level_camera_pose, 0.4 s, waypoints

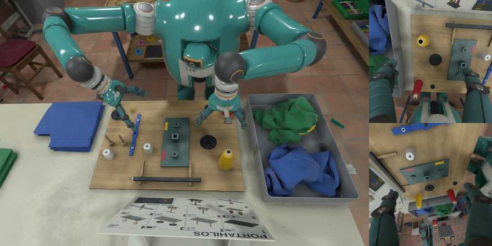R -206 570 453, 50 87 3, 14 -11 98, 126, tips 0 -75 146, 12 74 147, -12 74 147. L 87 555 371, 0 100 0, -100 0 3, 126, tips 0 75 145, 12 -74 147, -12 -74 147. Base. Camera 1622, -5 83 56, 100 6 0
R448642363550587503514489598126t500500500i500500500m500500500 L522639343500600500400500503126t500500500i500500500m500500500 B500500500

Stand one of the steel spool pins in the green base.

R424643356502600499527500596126
